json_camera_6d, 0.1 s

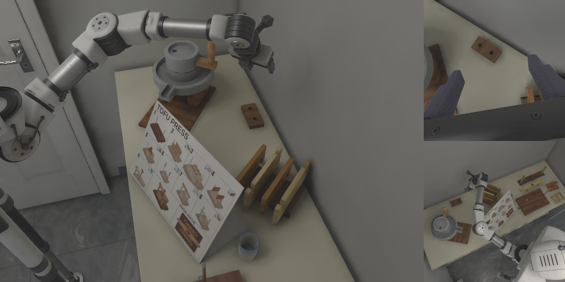R 137 -228 1054, 31 15 94, 86 38 -34, 82. Base. Camera 1020, 0 -66 -75
{"arm": {"position": [0.137, -0.228, 1.054], "rotation": [0.408, -0.913, 0.017, 0.860, 0.378, -0.343], "gripper": 0.082}, "base": [0.000, 0.000, 0.000]}

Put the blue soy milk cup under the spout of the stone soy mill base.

{"arm": {"position": [0.156, -0.185, 1.025], "rotation": [0.383, -0.923, 0.026, 0.877, 0.355, -0.323], "gripper": 0.082}, "base": [0.000, 0.000, 0.000]}
